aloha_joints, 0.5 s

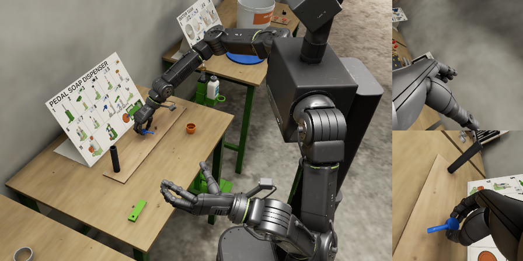R joints 61 55 -93 83 71 -22 -7, 562 -273 909, 11 -8 -99, 77 64 4, 19, tips 13 22 104, 20 53 105, 6 53 105, -8 34 52, -17 33 47. L joints -2 31 48 130 85 -54 70, 429 366 1350, 55 -82 16, -83 -56 -6, 81, tips 13 10 103, 18 -89 104, 3 -89 105, -11 -90 102, -24 -88 86. Torso joints 868. Base. Camera 463 876 1934, -8 -74 -67, -100 8 3
[-0.029, 0.545, 0.831, 2.269, 1.488, -0.934, 1.215, 1.00, 0.013, 0.010, 0.103, 0.018, -0.089, 0.104, 0.003, -0.089, 0.105, -0.011, -0.090, 0.102, -0.024, -0.088, 0.086, 1.056, 0.952, -1.616, 1.444, 1.247, -0.387, -0.119, 0.23, 0.013, 0.022, 0.104, 0.020, 0.053, 0.105, 0.006, 0.053, 0.105, -0.008, 0.034, 0.052, -0.017, 0.033, 0.047, 0.868, 0.000, 0.000, 0.000]

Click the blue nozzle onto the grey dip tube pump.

[-0.028, 0.546, 0.830, 2.268, 1.487, -0.934, 1.215, 1.00, 0.013, 0.010, 0.103, 0.018, -0.089, 0.104, 0.003, -0.089, 0.105, -0.011, -0.090, 0.102, -0.024, -0.088, 0.086, 0.663, 1.033, -1.188, 1.654, 0.349, -0.309, 0.395, 0.05, 0.014, 0.037, 0.100, 0.019, 0.045, 0.102, 0.005, 0.047, 0.102, -0.008, 0.035, 0.048, -0.018, 0.034, 0.043, 0.868, 0.000, 0.000, 0.000]
